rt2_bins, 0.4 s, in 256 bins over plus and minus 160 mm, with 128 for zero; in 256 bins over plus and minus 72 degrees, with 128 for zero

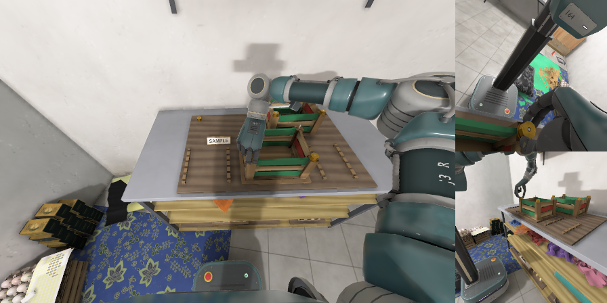R 452 -117 965, 0 0 -100, -94 34 0, 18, tips 14 30 124, 23 63 125, 6 64 125, -10 40 61, -21 39 55. Base. Camera 131 -28 1392, 63 0 -78, -2 -100 -2

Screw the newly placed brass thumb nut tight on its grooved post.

0 128 128 129 129 128 49 245 128 128 128 128 128 128 128 128 128 128 128 127 128 128 127 128 128 128
